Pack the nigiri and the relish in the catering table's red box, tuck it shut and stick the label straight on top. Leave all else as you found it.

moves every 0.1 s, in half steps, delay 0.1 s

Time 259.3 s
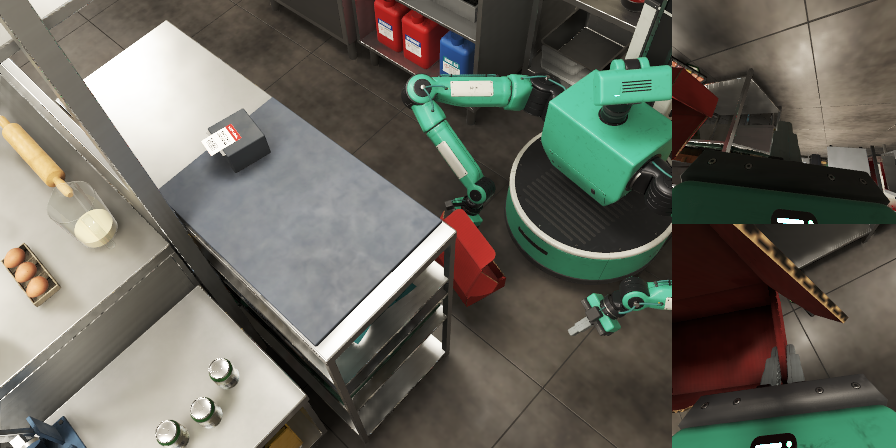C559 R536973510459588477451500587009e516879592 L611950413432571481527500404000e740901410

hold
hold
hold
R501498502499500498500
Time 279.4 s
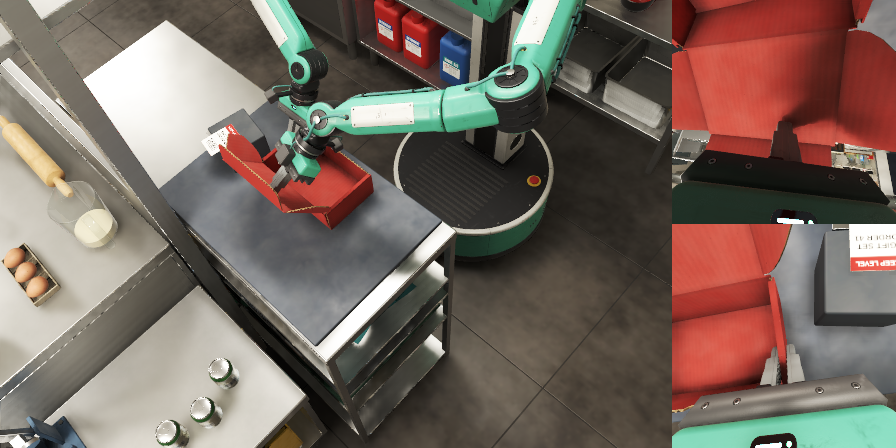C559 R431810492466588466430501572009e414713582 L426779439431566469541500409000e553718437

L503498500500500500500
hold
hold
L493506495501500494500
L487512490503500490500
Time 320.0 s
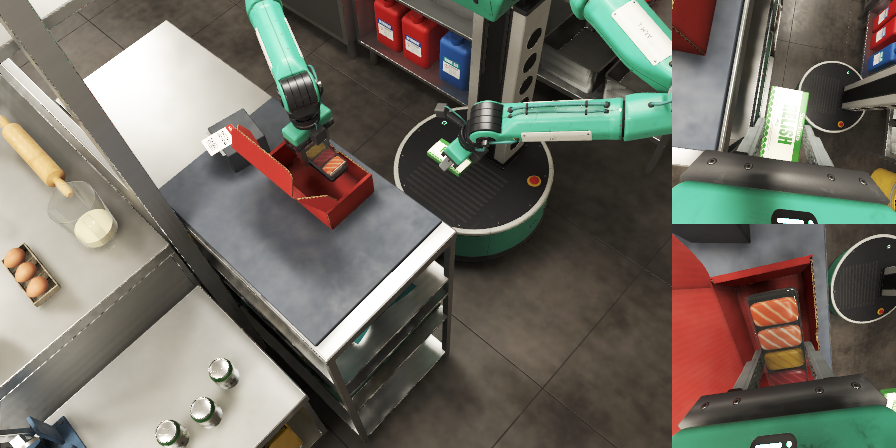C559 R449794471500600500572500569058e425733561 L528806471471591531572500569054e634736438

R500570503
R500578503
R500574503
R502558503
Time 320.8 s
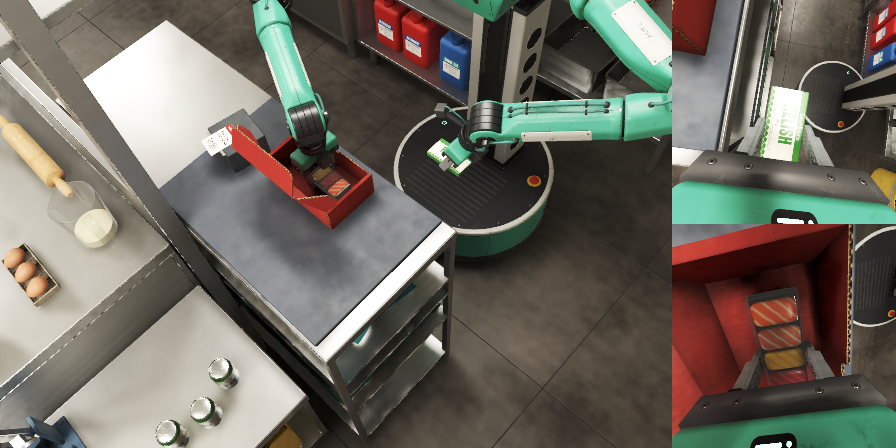C559 R449817471500600500572500569058e428745560 L528806471471591531572500569054e634736438

hold
hold
hold
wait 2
R497476505500506497500
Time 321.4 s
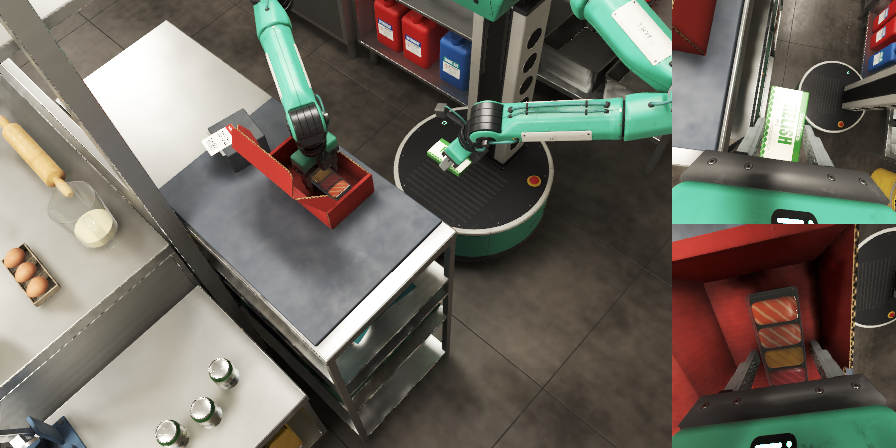C559 R449818471500600500572500570074e428746560 L528806471471591531572500569054e634736438

R491448507499510496500 L497496502
R480418513499518493500 L480482503
R474400518500524490500 L460468504
R460392524500532487500 L431458503
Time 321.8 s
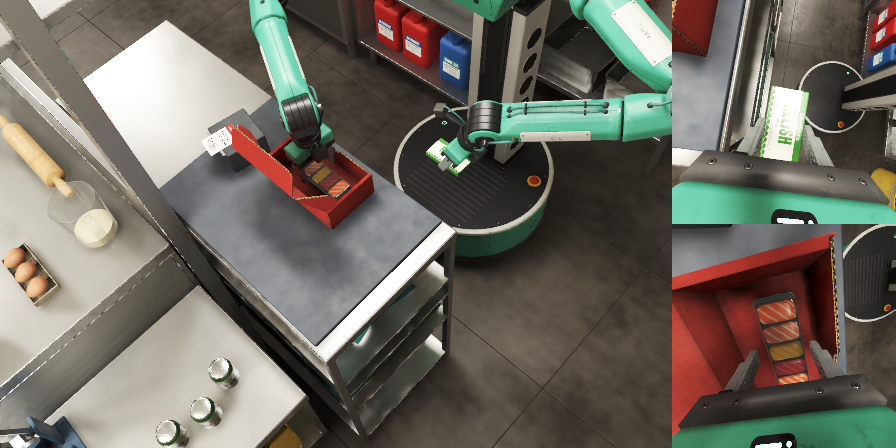C559 R447808472503600500577498564074e425742563 L526804471471591531572500569054e633736437

R454392526502536486490 L408456503
R448394528502538483500 L394458501
R444396529502540483475 L393460500
R438400528500540484500 L395462499
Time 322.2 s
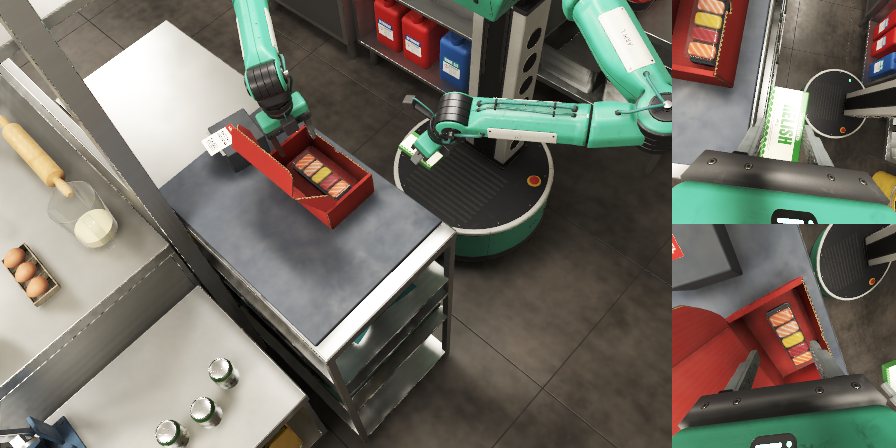C559 R437786476513599498590489543074e419732570 L509796471471591531572499569054e615738432

R434402526500540484461 L395466496
R426410522500538484500 L394478497500498503500e391502497
R418420519500538484461 L390488499e390500502
R407450512502534486500 L389496501
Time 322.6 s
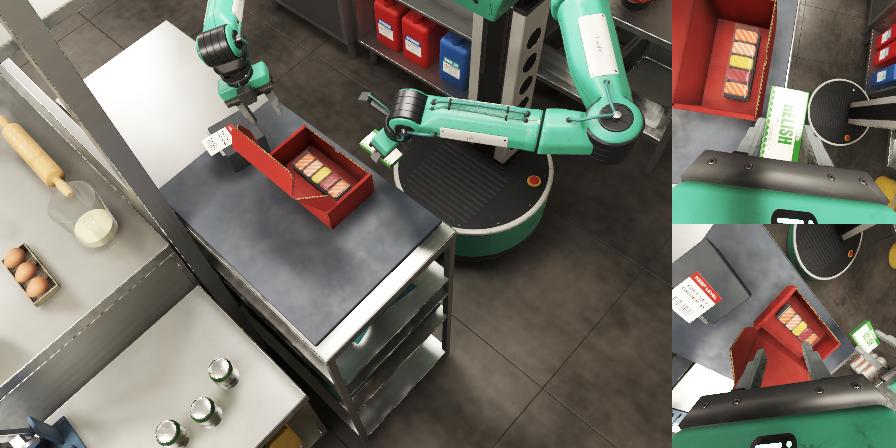C559 R423766481523597493596478515042e415725578 L486790470471591531572499569054e593739430

R407482504501528489500 L389500501498500501500
R435514498499518493500 L390506502
R468530495500512497500 L396510503
R492524499 L418512503
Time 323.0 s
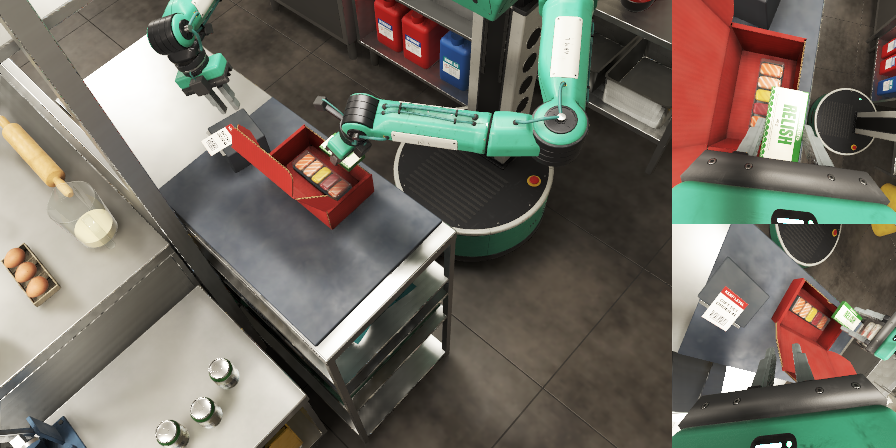C559 R405760482530595488595469495024e415723578 L462790470471591531572499569054e570740432

R501508502 L444512500
R504498502 L473508501e469502512
hold
hold
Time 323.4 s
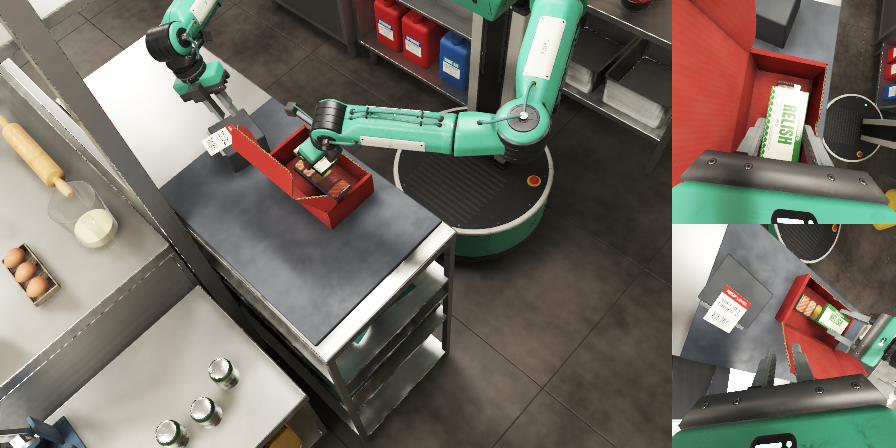C559 R403764482530595488595469493024e415724577 L449792471471591531572500569054e558741436

hold
hold
hold
L503514500
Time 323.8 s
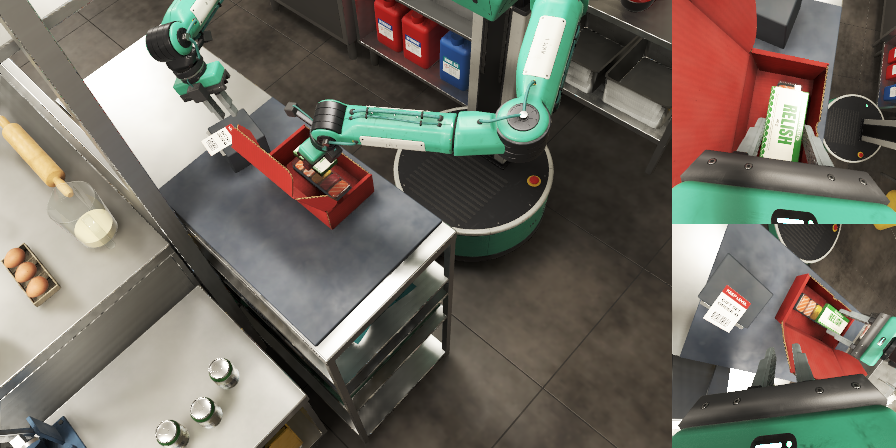C559 R404764482530595488595469493024e415724577 L449793471470591530572500569054e558741436

L504534502
L502552503
L502558503
L502550503
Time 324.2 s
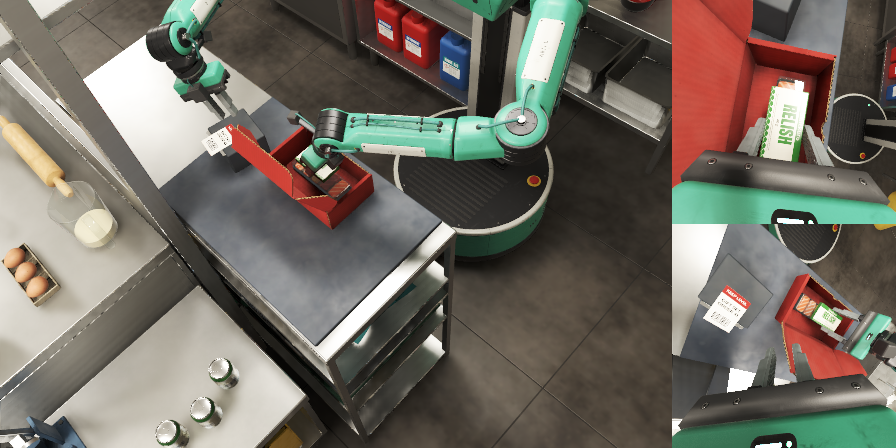C559 R404764482530595488595469493024e415724577 L449801471470591531572500569054e558744437

L502536503
L504524502
L504518502
L501508502
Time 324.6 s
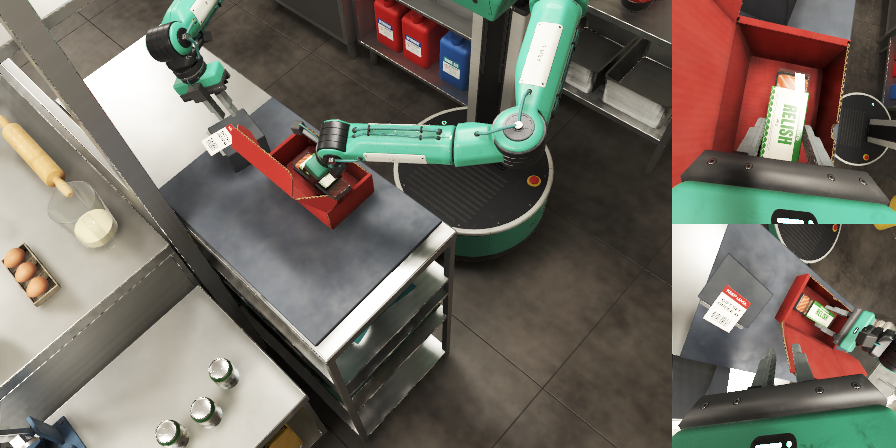C559 R404764482530595488595469493024e415724577 L449809471470590531572500570054e558749438

L501502502500502500515
Le493494501
L501498502500500500500
hold
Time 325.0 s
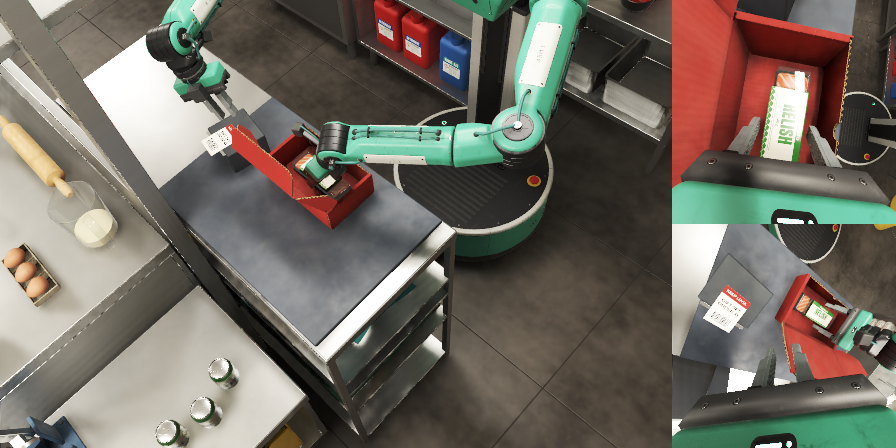C559 R404764482530595488595469493024e415724577 L449810471471591531572500569069e558749438

hold
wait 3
L504498502
hold
hold
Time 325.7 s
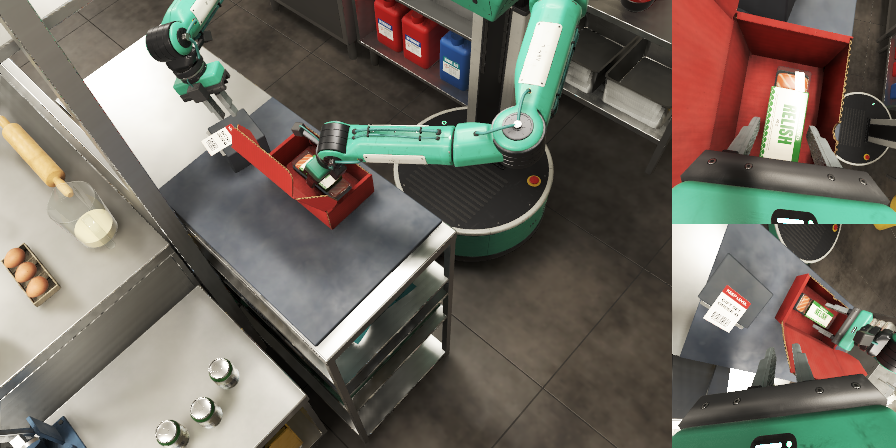C559 R404764482530595488595469493024e415724577 L449809471471591531572500569069e558749438

hold
L503476498502496499500
L504448489502488496500
L507418474504478492500
L514400459509472488500
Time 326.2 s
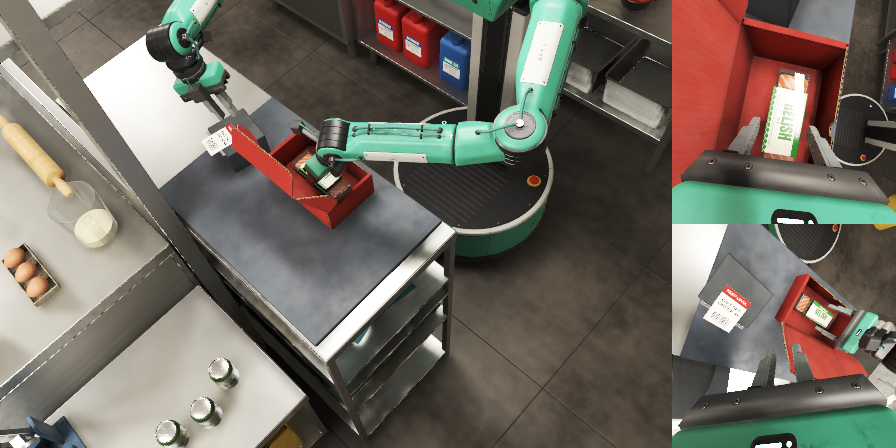C559 R404764482530595488595469493024e415724577 L450805470471591530569499572069e559746437

L518392445512464486500e512446486
L520396438510460484487e510440487
L521398433512456483500
L524400430512456483475
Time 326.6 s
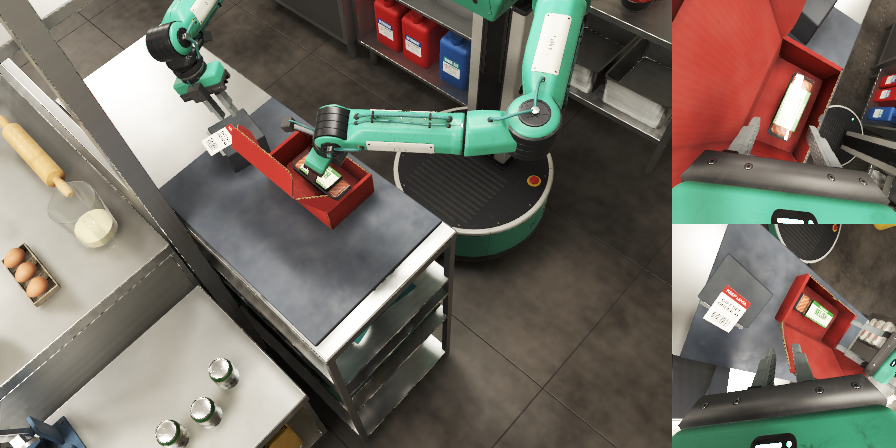C559 R404764482530595488595469493024e415724577 L453784459472591529549487586063e562735434

L526404426512456483500
L524412420511458481487
L519438411510462484500
Re504502492 L513468409509468485500e481474505
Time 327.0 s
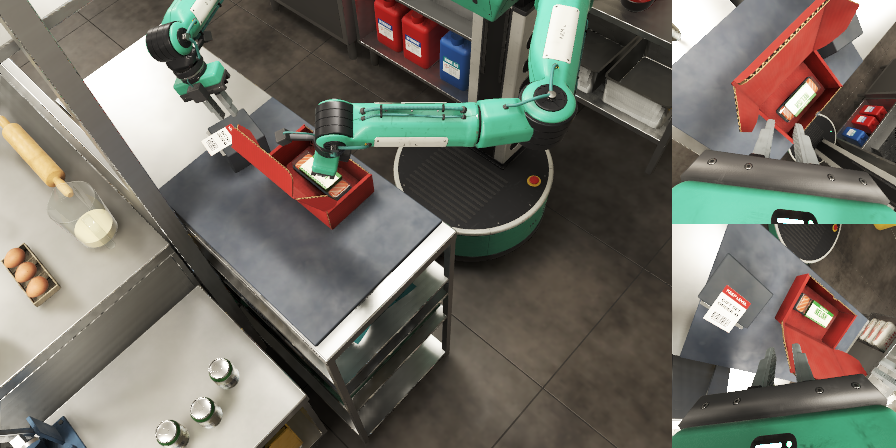C559 R404764482530595488595469493024e415724577 L458764442475592529517474595024e565725432

L506504429507478489500
L496522460503486495500
L498524484
hold
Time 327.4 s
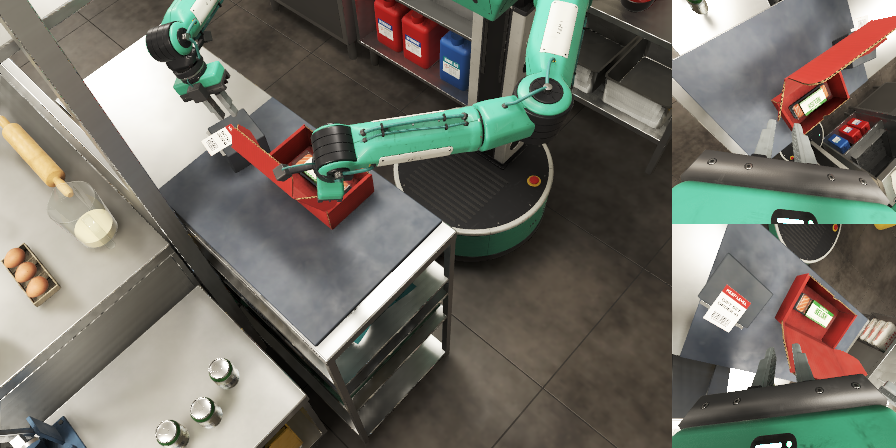C559 R404764481530595488595469493024e415724577 L459762428477592531499468595024e562723433

hold
hold
hold
hold
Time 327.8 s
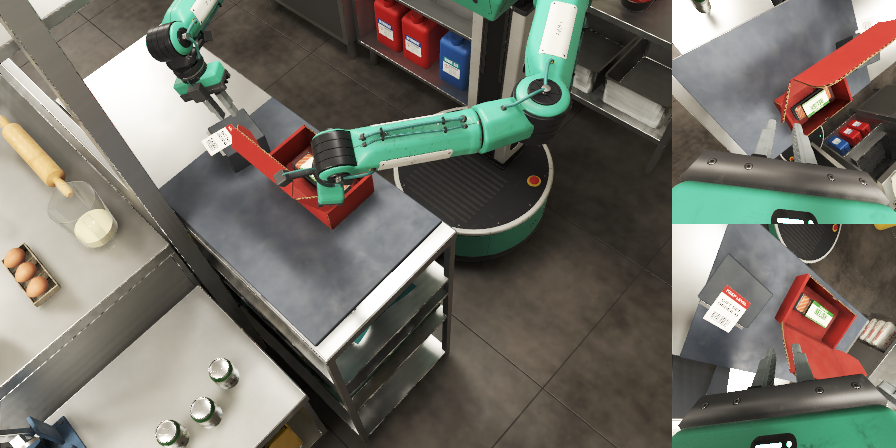C559 R404764482530595488595469493024e415724577 L458764427477592530497468595024e562723433

L500500503
hold
L501498504
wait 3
R505514493499498498500 L496514508
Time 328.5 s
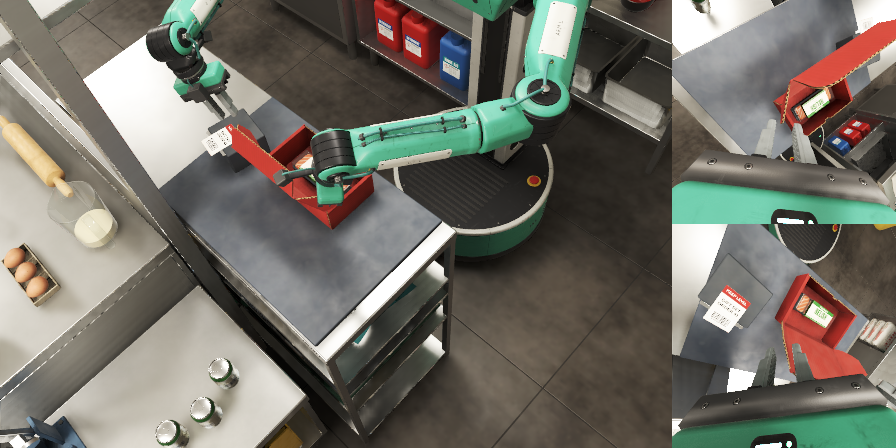C559 R404764482530595488595469493024e415724577 L458764427477592530497468595024e562723433

R509532485498496497500 L493530513
R515544486 L490542516500502500500
R517544492 L490542516
R518540496 L492538516
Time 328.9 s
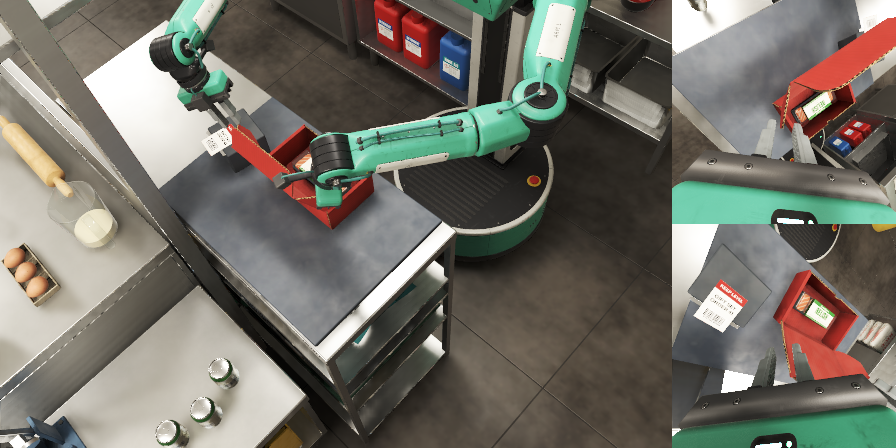C559 R405770479532594488594468495024e416727575 L456769429477592530498468595024e561726434

R514532499 L494530515
R508518501 L497516510
R504506502500500500475 L501504504500500500475
hold
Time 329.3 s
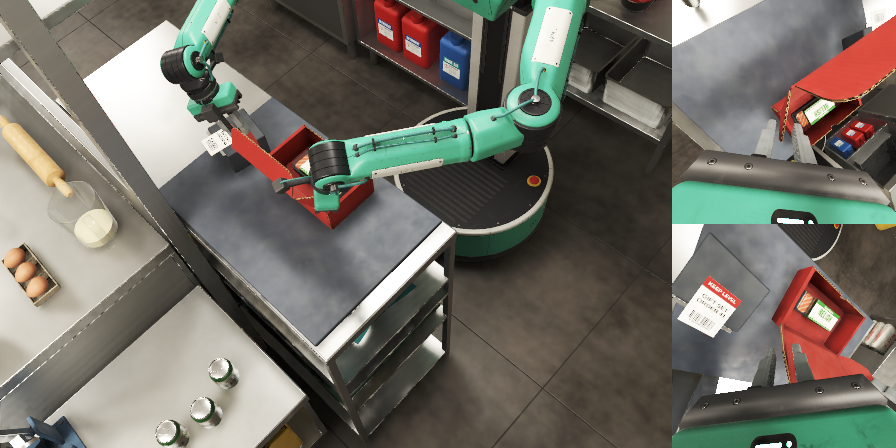C559 R408777478532594488594468495024e416731575 L455776431477592530498468595024e560730434

hold
hold
R502498503501502502500 L502498503498498501500
R509496505501512507500 L505496509492486499500
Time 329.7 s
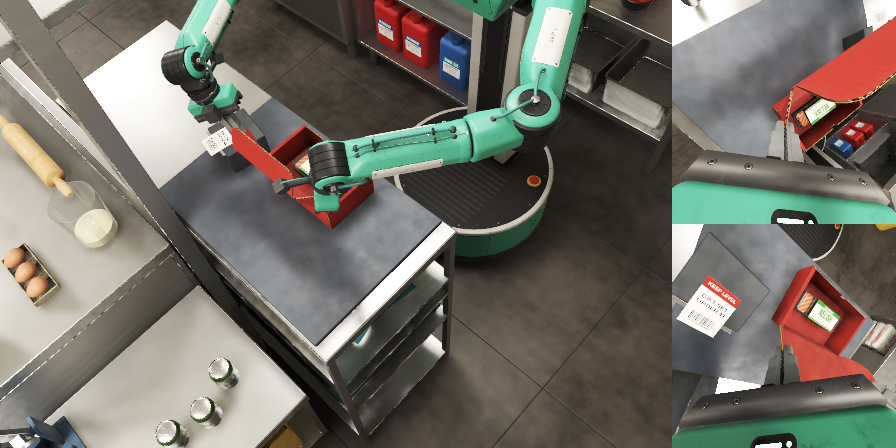C559 R408777478531594488595468495002e416731575 L455776431477592530498468595002e560730434

R519494508500524516500 L506494518484474500500e519482492
R526494510498534520500 L508494524478468502500
R529496511496536521500e486486537 L510496525477466506500
R530498509494536522500 L511498527476464508500
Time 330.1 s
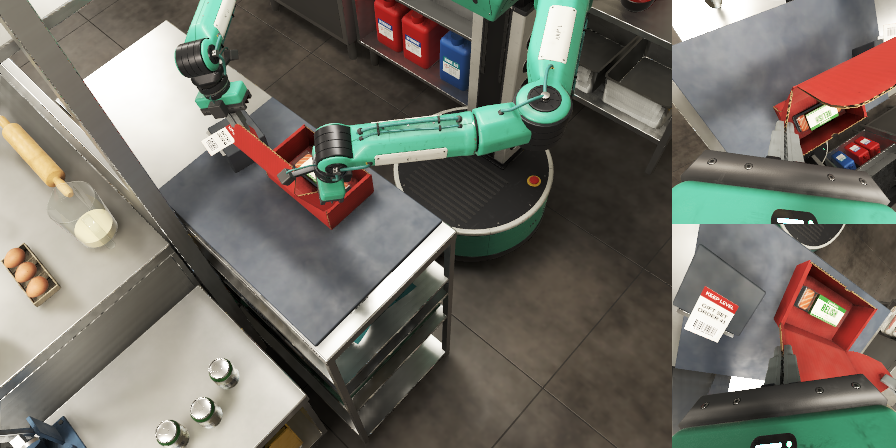C559 R411776479519597484596478480002e414730580 L456776434473595517483478596002e565727432

R531500511492536522500 L511498527475464510500
R531502511489536521500 L509500528476464511500
R530504512487534523500 L509502528475466514500
R531508511486534521500 L511502527477466516500
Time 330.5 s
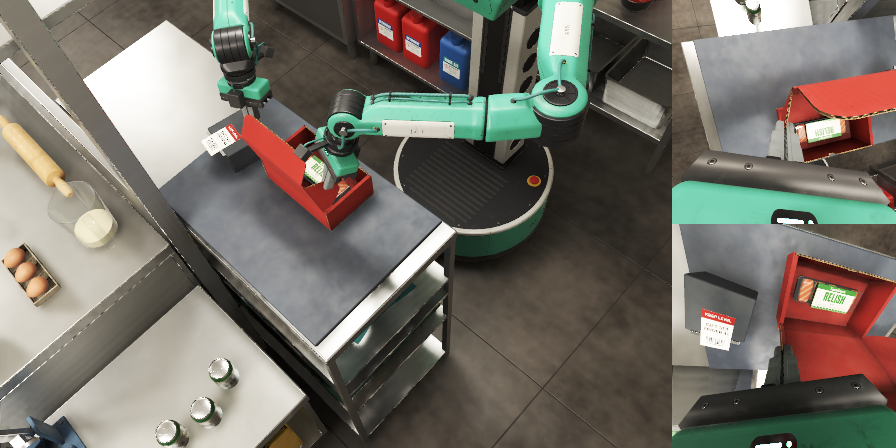C559 R417776481496597475589492456002e411726588 L458776440465593492459492591002e570723431

R531510511483534521500 L511504527478468517500
R530512512480532520500 L511506527478468520500
R528514513479530522500 L512510529476470521500
R528516513477526523500 L514512527476474524500
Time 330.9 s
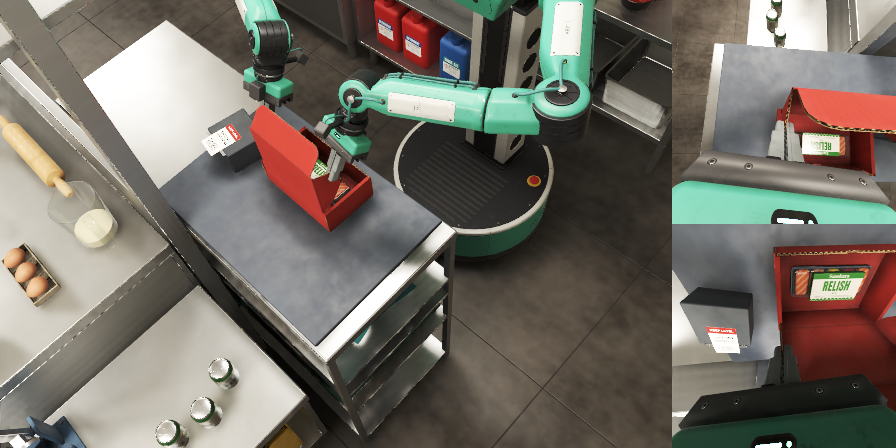C559 R423778483473590467577499436002e410726590 L460777445458585468438499579002e571723431

R528520516476524524500e502516496 L514514527475478527500e487524503
R526524517473516527500e503528498 L517518525474484528500e490530503
R525528519471510528500 L518522524471490531500e491538505
R522530518472504529500 L520526522469496529500
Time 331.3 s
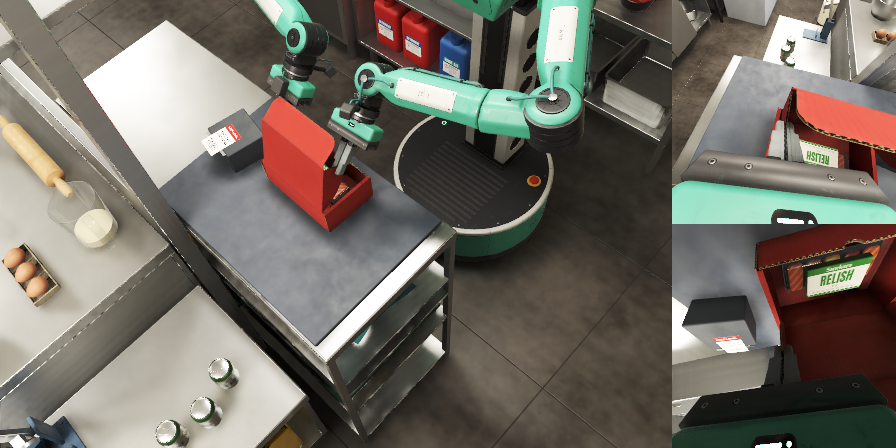C559 R428782486452576456565498424002e410730591 L463781450449568447426498567002e570729431

R519532518472502529500e506540498 L518526519469500529500
R515526513479502524500e503502488 L514520515474500523500
R519522508484500518500e510438451 L510516513481500518500
R513518507488500514500e523372419 L509514511484500512500
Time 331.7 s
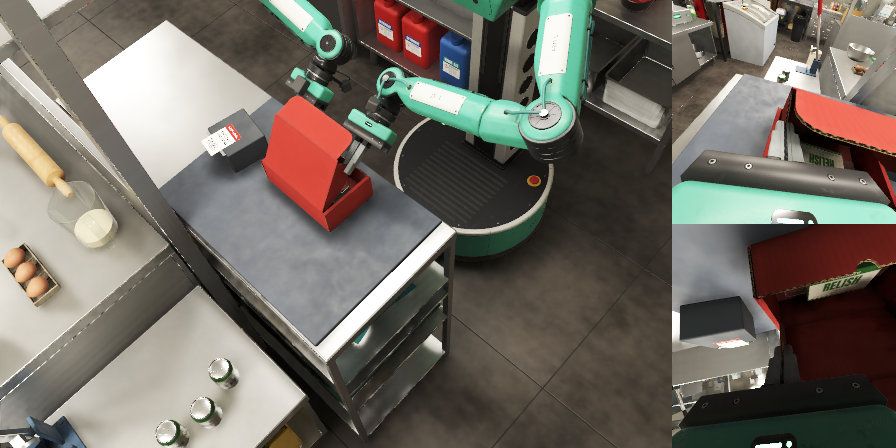C559 R432787489437553443564494424002e411736591 L467786454438544435426495567002e570738432

R505512506495500509500e522390434 L506508508488500507500
R499504506e515446468
R498502504503500500500
L498496504499500498500
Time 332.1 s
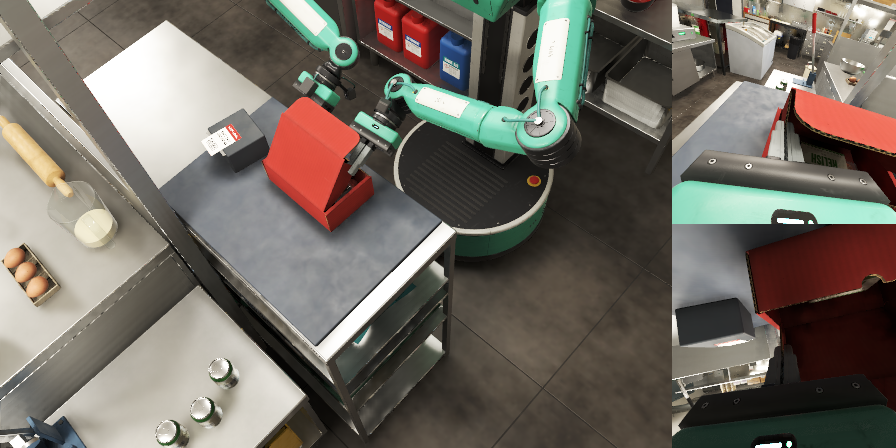C559 R434790490434545440565494424002e414717580 L468789455435534432426494567002e569742433

hold
hold
R500500503503502500520
hold
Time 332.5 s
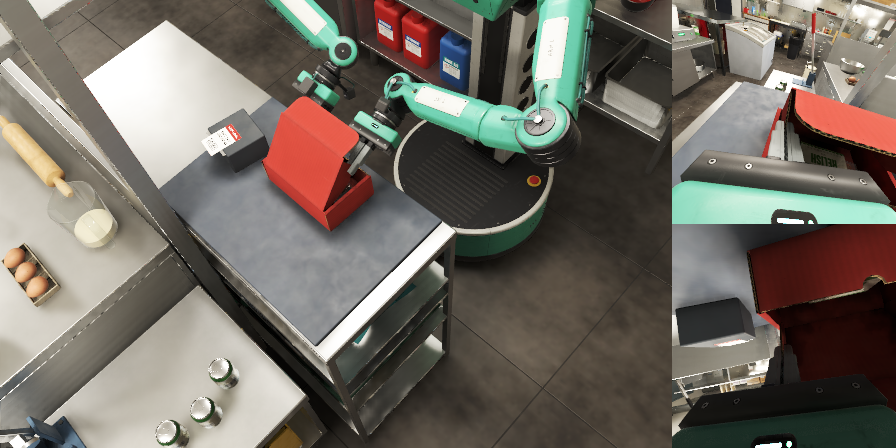C559 R433790490434545440565494424002e414717580 L468788455435534432426494567002e569742433

hold
hold
R502498503
R514490512 L500498500
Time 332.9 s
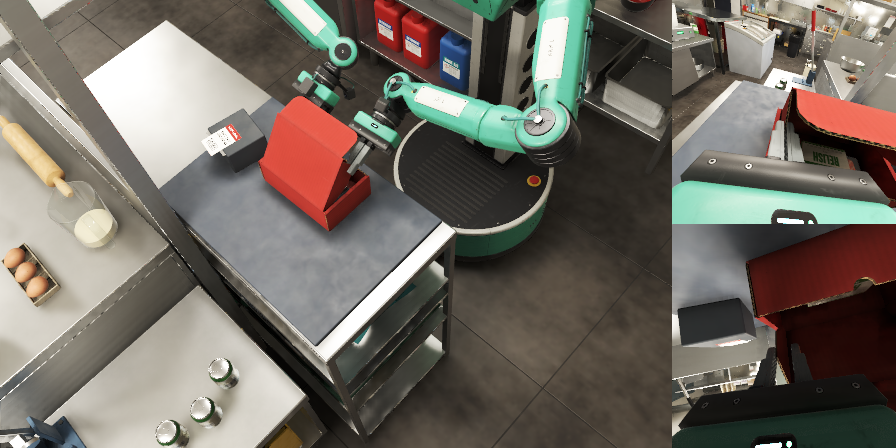C559 R433790490434545440564494424022e414717579 L468788455435535432426494567002e570741433

R527480525
R537472534
R542468538e502484499
R541470536 L502504503495498504500
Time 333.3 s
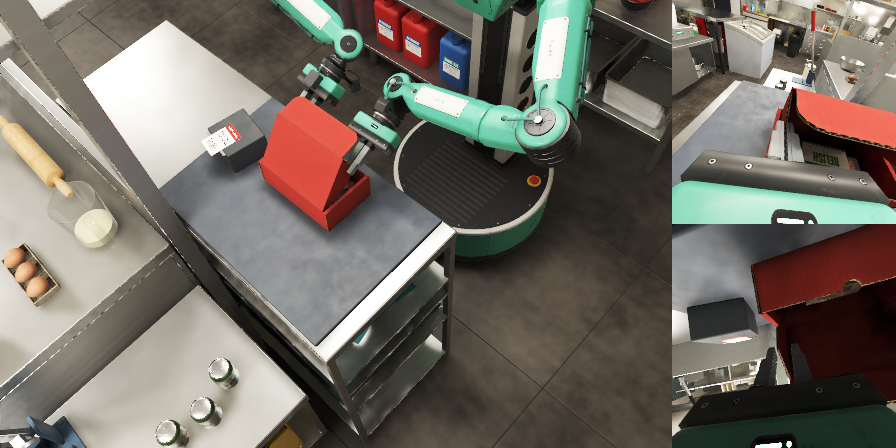C559 R438787494434545441564494424022e414716580 L468789455435535432426494567002e570741433

R533476530 L502512503492498506500
R519488518 L504520505489500511500
R506494508 L505518506485500514500
L508518507484500515500
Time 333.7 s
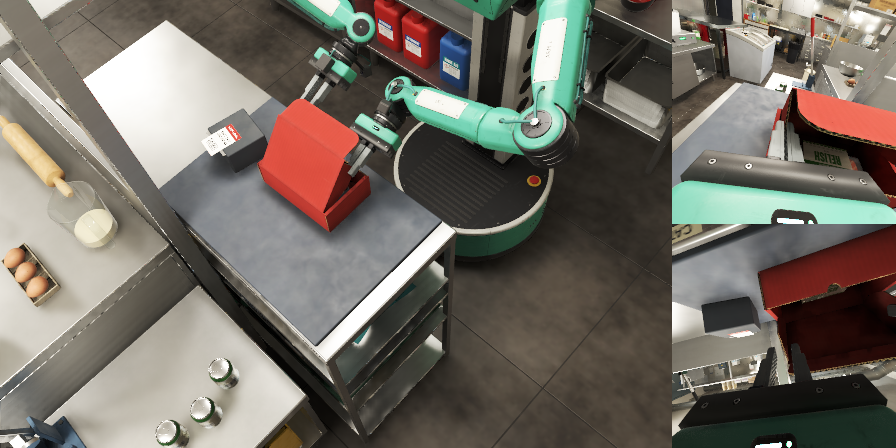C559 R445782500434545441564494424022e414714580 L468791455434529430426494567002e569744434

L506516508487500515500
L504510505
L502504503498502504500
hold
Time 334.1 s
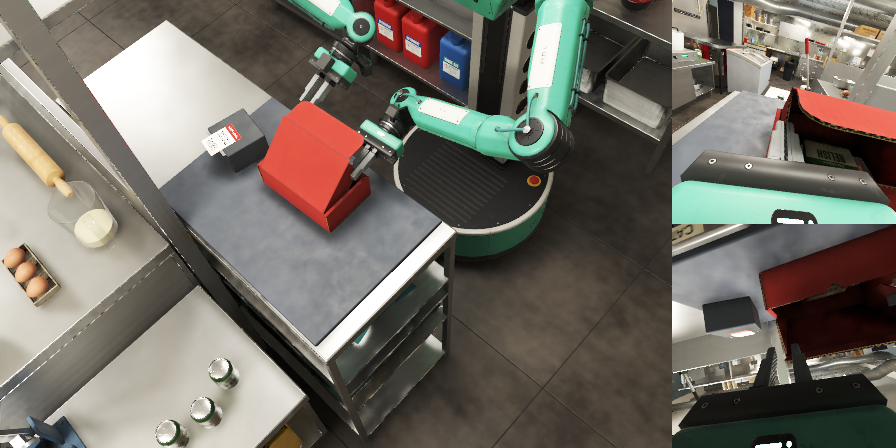C559 R445782500433545441564495424022e414714580 L469794456433517428426493567002e568750436

hold
R516492518
R532484531502504496509e503494495
R535462528505518483500e505488493
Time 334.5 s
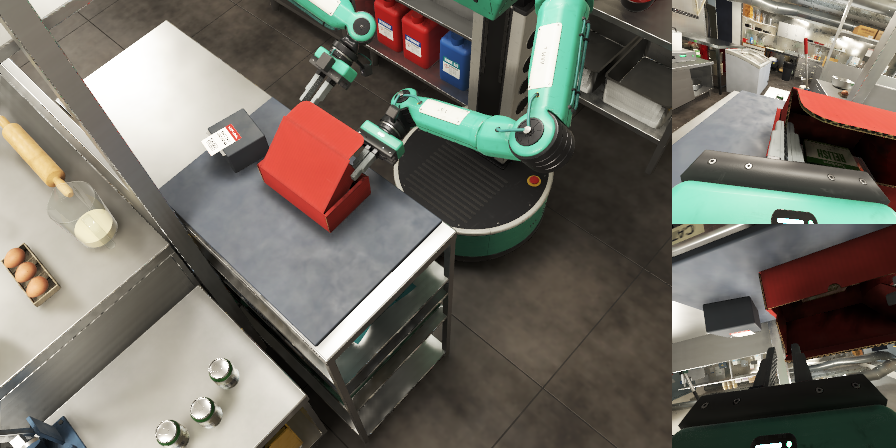C559 R446782501433545441564495424022e414714580 L469795456432516428427493568002e568750435

R530440515506534472507e507482489
R521434501507542464500e509482488
R513440490509546463506e507480487
R505450481510546461500e514464482
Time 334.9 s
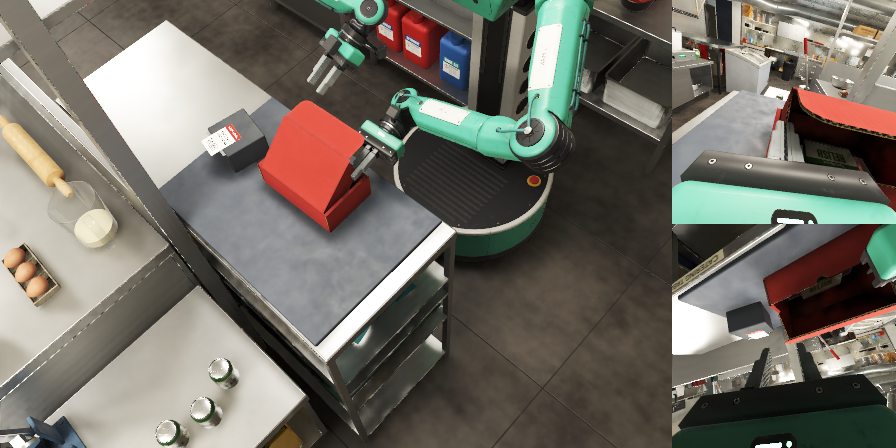C559 R452772505432559456546488412037e416711578 L469795456432516429427493568002e568751435

R500458474509546460505e515468480
R498466468508546461500e515468480
R495474468508544461505e517474479
R493480462509544463500e514492476
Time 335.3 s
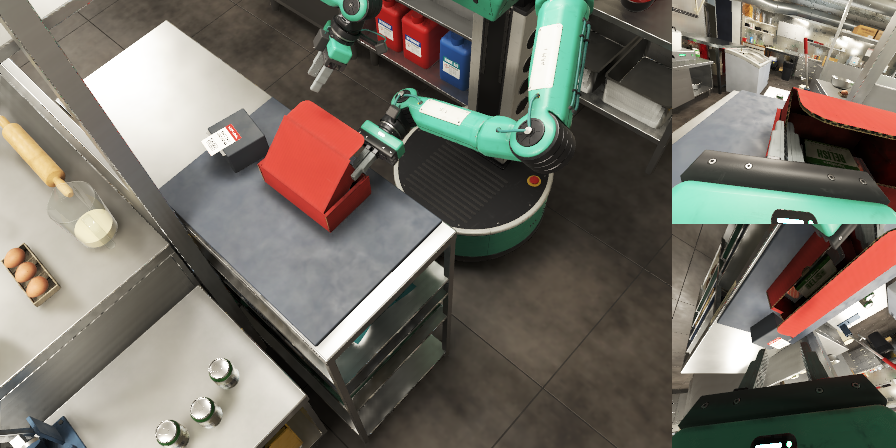C559 R452763499443580483510486401048e419704574 L469795456432517429427493568002e568750435

R492488461509544460505e512516473
R491500459509544460500
R490506457509544463506
R491516456507544464500
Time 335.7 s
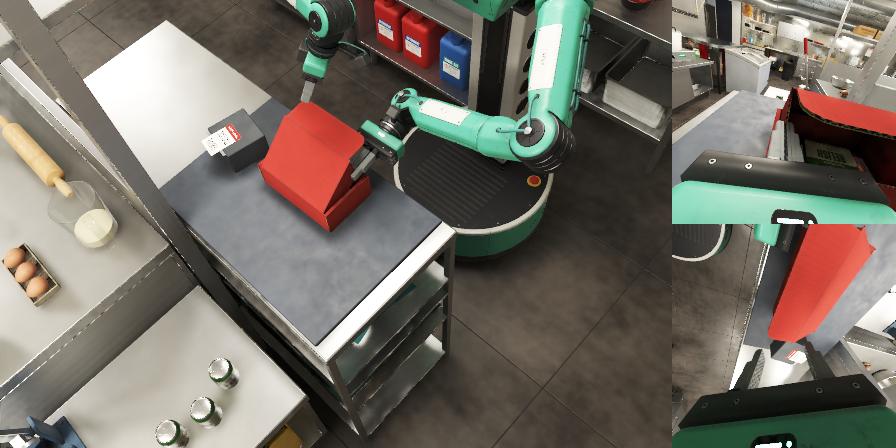C559 R450760491466594504475495403058e421705568 L469795456432516429427493568002e568751435

R491524456507544464506
R493536455508544461500
R494546457509544463500
R497548467505536471500
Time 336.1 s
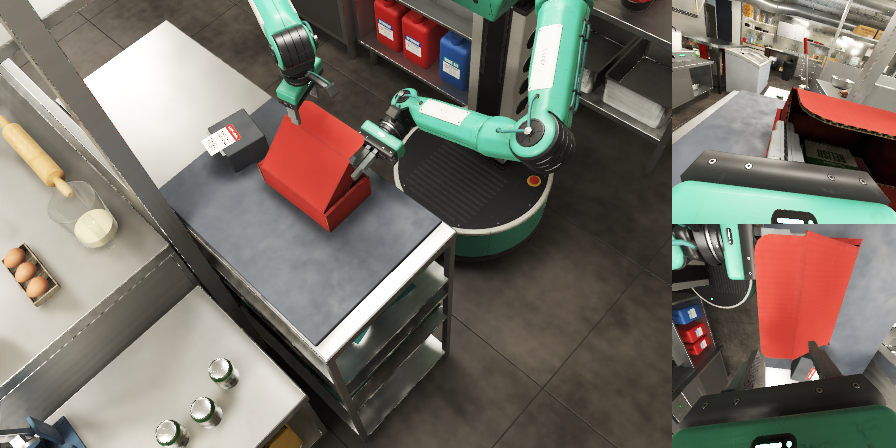C559 R448766481497599517446513417070e424714561 L469795456432517429427493568002e568750435

R501544479504526479500
R501524492501514489500
hold
hold
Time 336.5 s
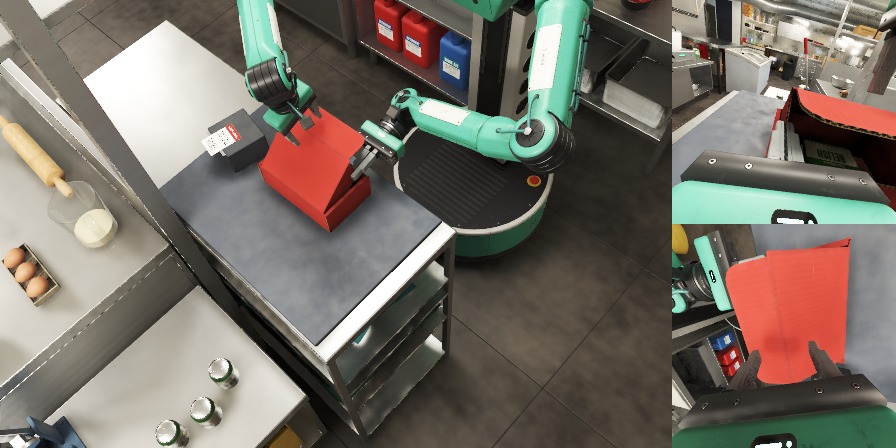C559 R447775475518596519434526430070e427723557 L469795456432517429427493568002e568750435

hold
R503514508
R504526512498502501500
R504528512
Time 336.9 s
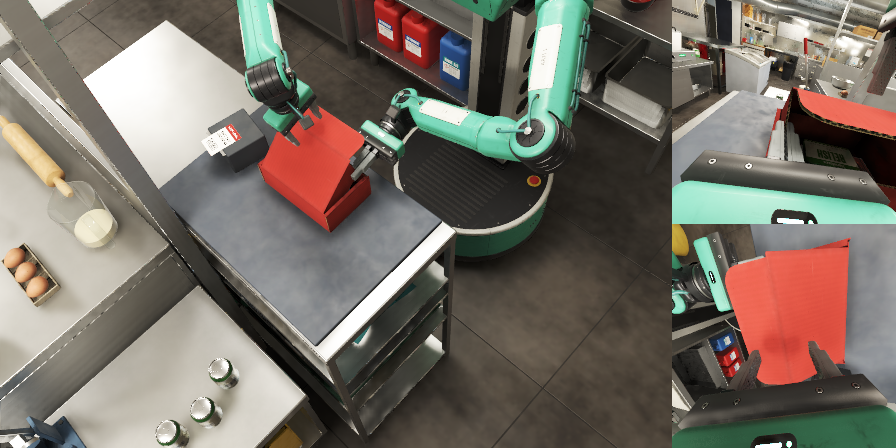C559 R448775475518597519433526430070e427723558 L469795456432516429427493568002e568750435

R503520508
R504510505
L501498504498500501520
hold
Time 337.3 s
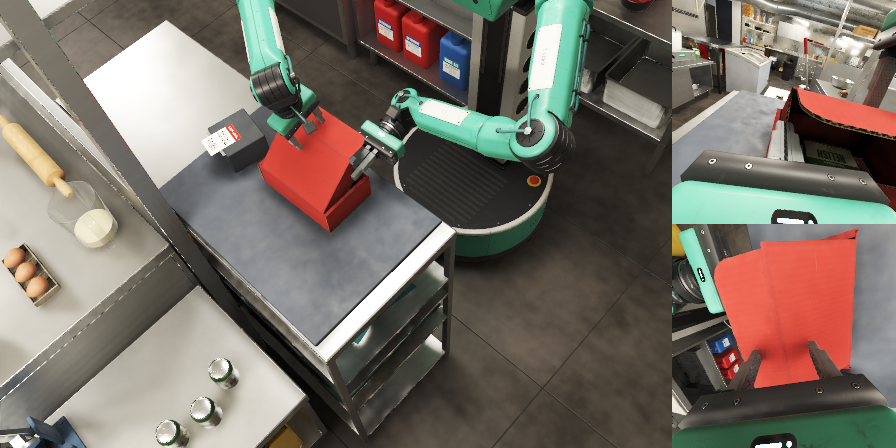C559 R448780476517597518433525430070e426726559 L469795456432517429427493568002e568750435

hold
hold
L502496503
L514494515e496496501
L528492529
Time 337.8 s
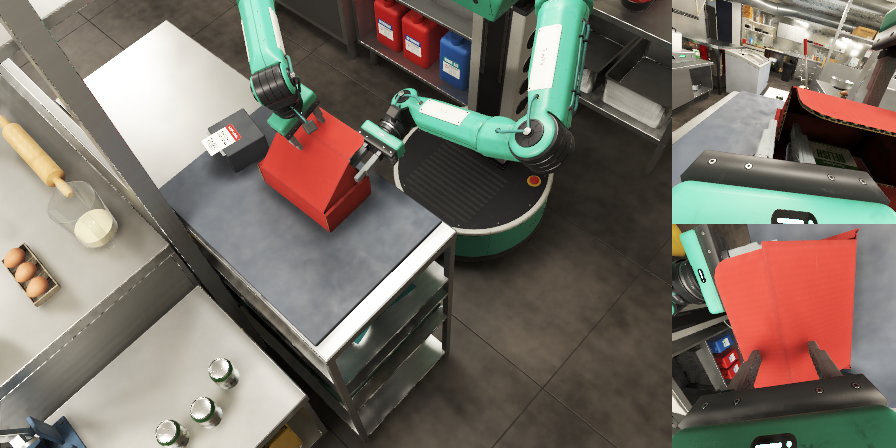C559 R448780476517597518433525430070e426726559 L469795456432516428427493568022e568751435

L539490543
L547486550e504510502
L553480545e507504499
L557472534500498500500e519500495
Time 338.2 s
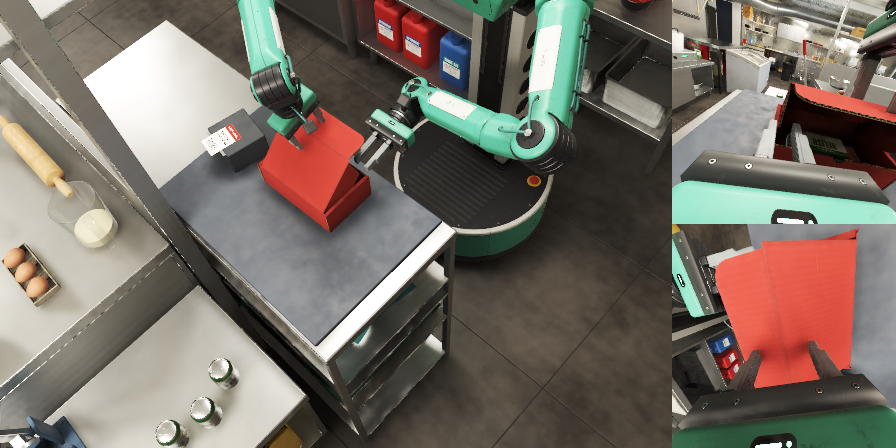C559 R448780476517597518433525430070e426726559 L475793463432516429427493568022e569752435

L564462516e534486488
L565456502e546472481
L553460496
L539468498
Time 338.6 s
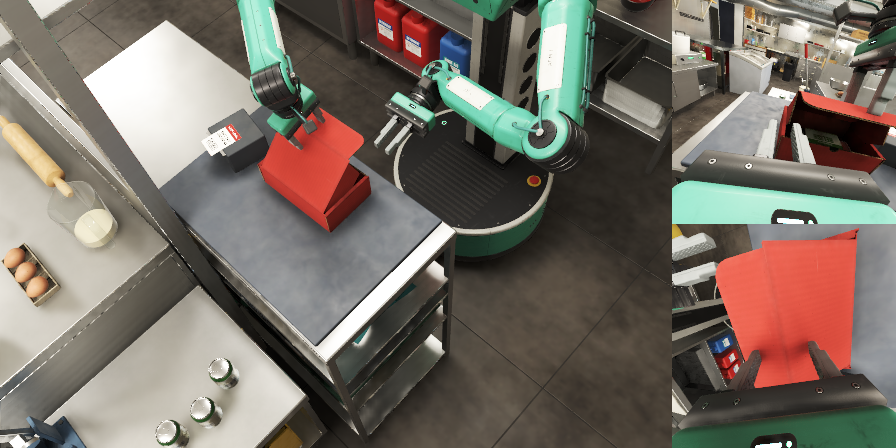C559 R448780476517597518433525430070e426726559 L490786468432516428427493568022e576749433

L520482500
hold
L500498503
L500498503
